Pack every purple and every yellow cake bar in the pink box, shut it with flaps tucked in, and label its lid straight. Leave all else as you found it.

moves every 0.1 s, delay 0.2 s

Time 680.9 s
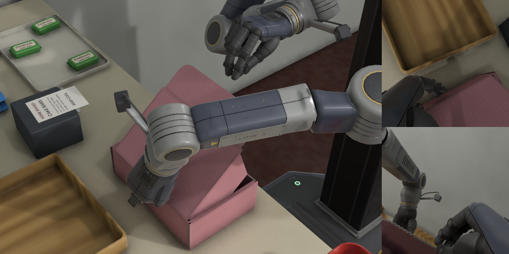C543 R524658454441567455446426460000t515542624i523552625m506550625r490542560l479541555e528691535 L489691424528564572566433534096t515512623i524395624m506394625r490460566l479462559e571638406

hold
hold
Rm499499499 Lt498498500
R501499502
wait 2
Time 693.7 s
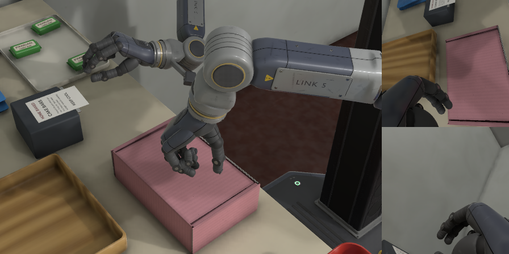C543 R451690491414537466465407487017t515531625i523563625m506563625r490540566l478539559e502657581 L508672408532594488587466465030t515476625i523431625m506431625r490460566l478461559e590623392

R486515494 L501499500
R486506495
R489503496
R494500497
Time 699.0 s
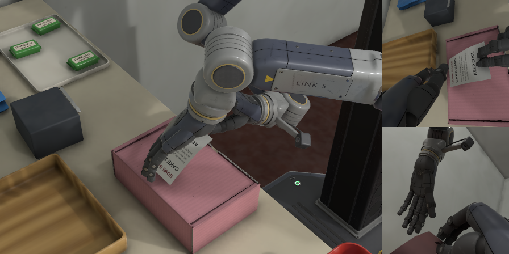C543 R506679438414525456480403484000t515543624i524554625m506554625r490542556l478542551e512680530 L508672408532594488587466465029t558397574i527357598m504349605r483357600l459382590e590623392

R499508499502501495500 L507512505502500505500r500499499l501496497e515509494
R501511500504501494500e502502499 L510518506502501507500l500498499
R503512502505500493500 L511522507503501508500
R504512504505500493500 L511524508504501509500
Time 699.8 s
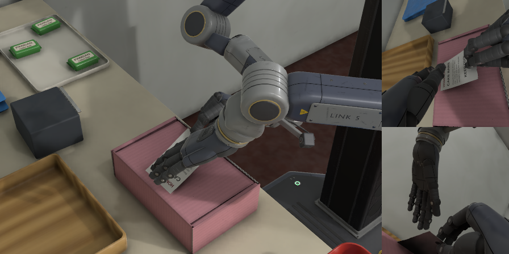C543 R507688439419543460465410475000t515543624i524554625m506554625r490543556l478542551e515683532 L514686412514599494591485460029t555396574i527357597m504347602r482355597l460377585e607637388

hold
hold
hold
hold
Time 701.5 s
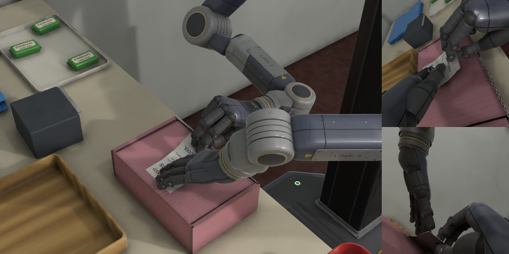C543 R508690439420546461462412472000t515542624i524553625m506553625r490543556l478542551e515683532 L513698413505600496579493439029t555396574i527357597m504347602r482355597l460377585e606647391

Rt502509497i498495498m500495497 Lm500501502
Rt501503499i499498499m500498499
Rt500499500i500501500m500501500
Rt500498500i501502500m500502500
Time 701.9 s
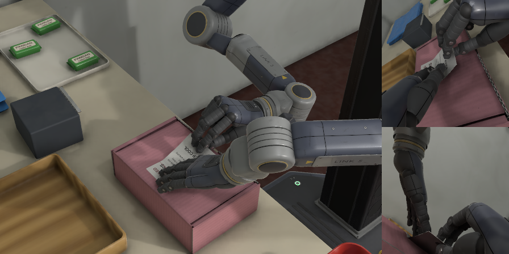C543 R508690439420546461462412472000t515542624i523553625m506554625r490543556l478542551e515683532 L513700412504600497579495439031t555396574i527356597m505344599r482355597l460377585e607648391

Rt500497500i501503500m500504500 Lm499503503
Rt500496500i500505500m500505500 Lm499503504
Rt500492500i500505500m500505500r500498503l500499504 Lm499504505
Rt500492500i500504500r500498506l500499503 Lm499505506
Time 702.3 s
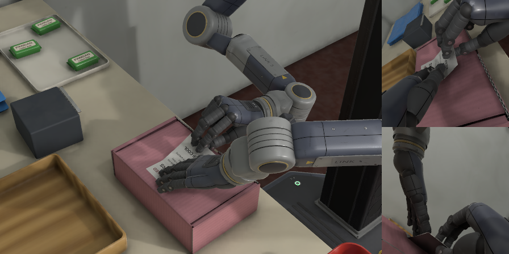C543 R508690439420546461462412472003t515539624i524557625m506557625r490543556l478542551e515683532 L513700413504600497579495439030t555396574i527356597m505344599r482355597l460377585e607648391

Rt500493500r500500505l501498506 Lm499504504
Rt500495500m500501501r500500502l500500503 Lm499504504
Ri499501501r500500502l500500503 Lm499505505
Rt499499500r500500502l500500502 Lm499506506
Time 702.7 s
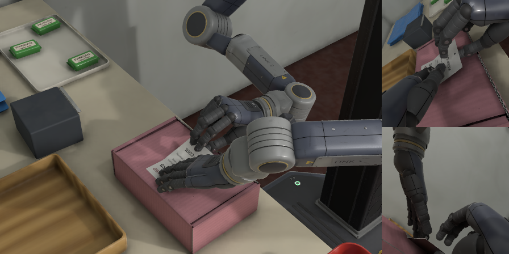C543 R508690439420546461462412472016t516530624i524560625m506561625r490542561l478540556e515683532 L513700413504600497579496439030t555396574i527356597m505345600r482355597l460377585e607648391

Rt499501500r500500502
Rr500500502
Rt499502501l501500501 Lm499506507
Rr500500502
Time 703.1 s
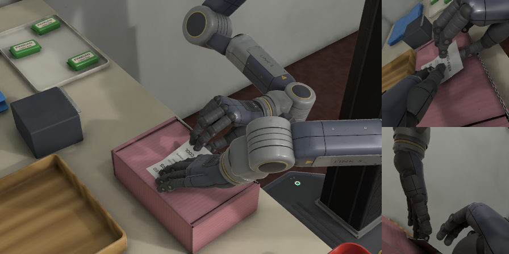C543 R508690439420546461462412472017t515529624i523561626m506561625r490541564l478540558e515683532 L513700413504600497579496438030t555396574i527356597m504346600r482355597l460377585e607648391

Rt499502500r500499501
Rt499502500r500499501l500499501 Lm499506507
Rr500499501
Rt499501500 Lm499507508
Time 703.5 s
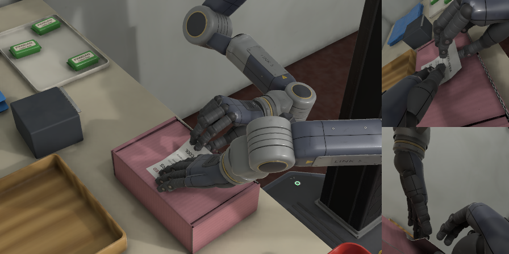C543 R508690439420546461462412472014t515532625i523561626m506561625r490541565l479539559e515683532 L513700413503600497579496438030t555396574i527356597m504346601r482355597l460377585e607648391

Rt499501499
R501500502
R505500506
R510499511
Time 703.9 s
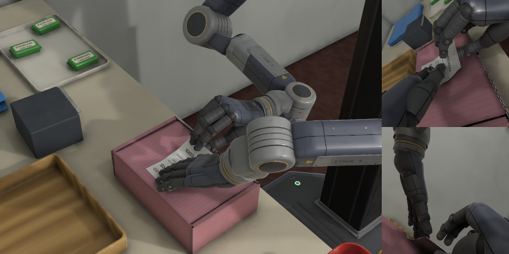C543 R508690439420546461462412472013t515533624i523561626m506561625r490540566l478539560e515683532 L513700413503600497579496438030t555396574i527356597m504346601r482355597l460377585e607648391

R508497516501497497500
R502496520503494495500
R492494523504491492500e476485532 Lm495507508
R485494524505489490500 Lm495507508
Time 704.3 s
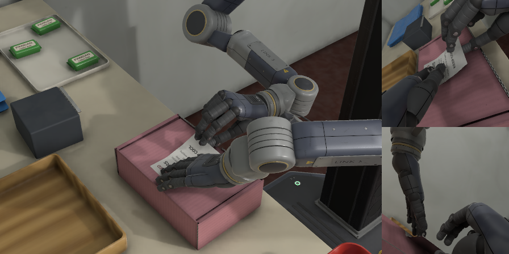C543 R511690445424550459460414469013t515533624i523561626m506561625r490540566l478539560e514683538 L513699413503600497578496438029t555396574i527356597m507346602r482355597l460377585e607648391

R478496519506488489500t501499501 Lm495507507
R473497511506487489500 Lm494508508
R470497506506487489500 L501503499m494508507
R469498504506488490500 Lm494507507
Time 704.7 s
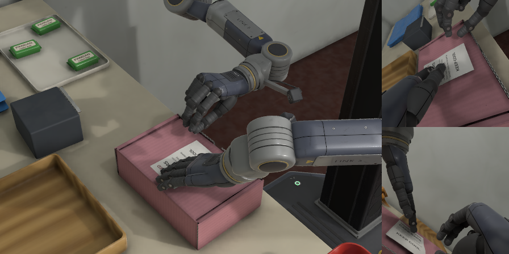C543 R501688453444566450454425453014t515532625i523561626m506561625r490540566l478539560e501670556 L513699413503600498578496438029t555396574i527356597m506347602r482355597l460377585e607648391

R474503503504491492500
R481508501502495495500 L503503499m494507506
R489511500501498498500 L508503504498497497500
R497510500e499498500 L513503509m494507507
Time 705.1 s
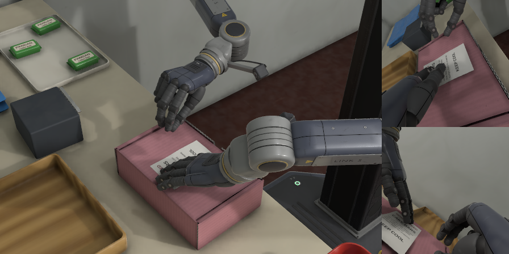C543 R491690454457574448452432444014t515532625i523561626m506561625r490540566l478539560e495657567 L513699413503600497578496438029t555396574i527356597m505347602r482355597l460377585e607648391

R501506500e499500498 L518503513499496498500m497508508
Rt500498500 L521503515499496498500m499508508
L521503516499497497500m504508509
Rt500496501 L520503516499498497500m506508509e512497498
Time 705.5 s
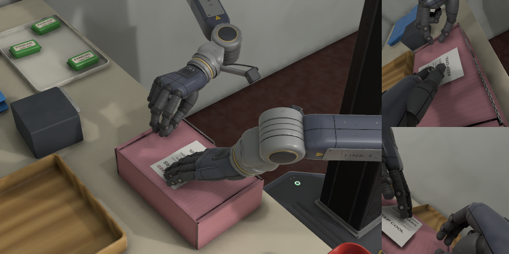C543 R490693454457574448452433443011t515535624i523561626m506561625r490540566l478539560e495657567 L520700419503600497582496442029t555396574i527356597m495347601r482355597l460377585e613649390

Rt500495501 L520503517499498497500m508508509
L521504518499498497500m509507508
Rt500494501 L521504518499498497500m509507508
L518503519499498497500m509507508
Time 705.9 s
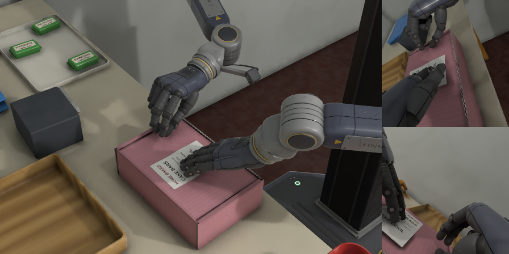C543 R490693454457574448452433443011t515535624i523561626m506561625r490540566l478539560e495657567 L527700425503600497584496446029t555396574i527356597m497347601r482355597l460377585e620650390

Rt500493501 L508502521500495497500
L496500521500493497500m507506507e485496498
Rt500492502 L485500509499494497500e477493497
L477501494499496497500m505504504e474494498
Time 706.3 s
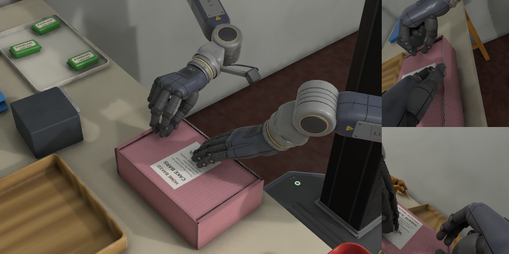C543 R490693454457574448452433444012t515534623i523561626m506561625r490540566l478539560e495657567 L530699432504600498588496453028t555396574i527356597m504349605r482355597l460377585e621650390

Rt500492502 L474502484499497497500m501505505e475494499
L474502480499497498500m500504505
Rt500491502 L476502478499496498500m497503504
L480502477499496498500i500499499m495504504
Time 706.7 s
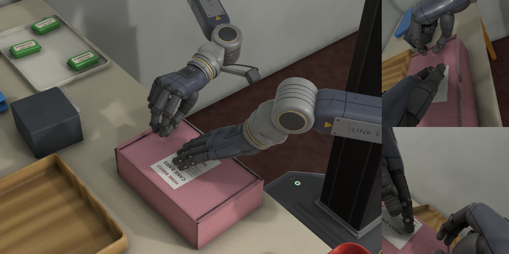C543 R490693454457574448452433444012t515534624i523561626m506561625r490540566l478539560e495657567 L519699428504600498590495456028t555396574i527356597m513349605r482355597l460377585e613649390

L494502475m494503504
Rt500490502 L511504475i500499499m492503504
R502502500 L522504484i500501501m493504505e519497497
L527503496m493507507
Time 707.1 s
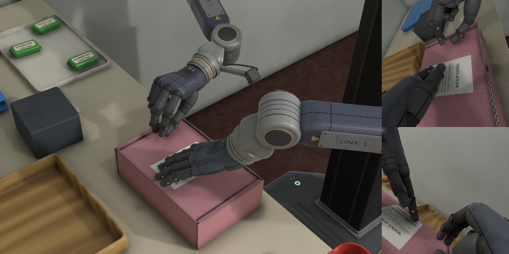C543 R490693454457574448452433444012t516534624i523561626m506561625r490540566l478539560e495657567 L517699417504600498591496459030t555396574i527355596m509345601r482355597l460377585e612649390

Rt499489502 L529503508m493507507
L528503517m495506506
L528503521m498505505
L527503521m500506505
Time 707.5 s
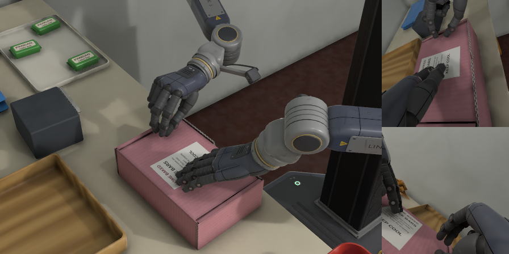C543 R490693454457574448452433444012t515534624i523561626m506561625r490540566l478539560e495657567 L528700421504600498591496460030t555396574i527356597m498346601r482355597l460377585e623650390

Rt500488502 L524503520m504505505e513498501
L520503516
L513502510m506504505
Lm504505505
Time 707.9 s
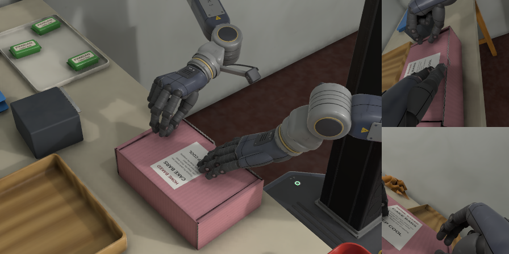C543 R490692454457574448452433444013t515533624i523561626m506561625r490540566l478539560e495657567 L536700427504600498591496460029t555396574i527356597m499346601r482355597l460377585e630651391

Rt500488502 Lm504505506
Rt500487502 Lm505505506
R502501500 L502500501m505504505
R502494501 L503491501m506505506
R503485503t500483502i500504500m500504500 L504479501499500498500m507507507
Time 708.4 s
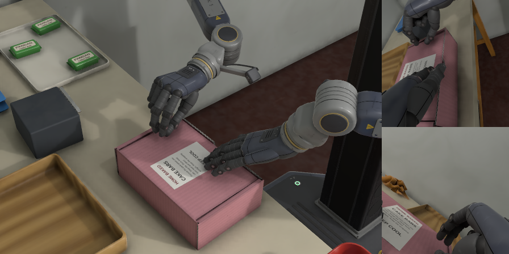C543 R490692454457574448452433444015t515531624i523561626m506561625r490540566l478539560e495657567 L537700428505600498592495460029t555396574i527356597m502347602r482355597l460377585e631651391

R502474512t500477500i500512500m500513500 L508467499499496498500m503502503
R500467521500500500500t500491499i500512500e496475520 L514461496500491499500m499497497e510479495
R498469531t500502499e501470532 L522463493500486500500m497495495e521480498
R497474538t500508499e509470542 L527468491500483500500e527483502
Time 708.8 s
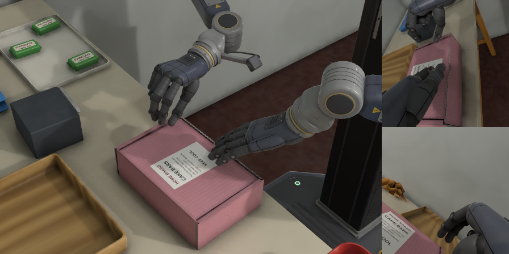C543 R491683459458574448452433443045t515511625i523571626m506571626r490540566l478539560e494650572 L540687427506600498594494466027t555396574i527356597m507350606r482355597l460377585e633644389

R496478541e516469546 L528470490500481500500
R495481539e521469544 L527471490500482499500
R496485530e520474535 L522477492500486499500
R498489520t500501500 L516484494500490499500
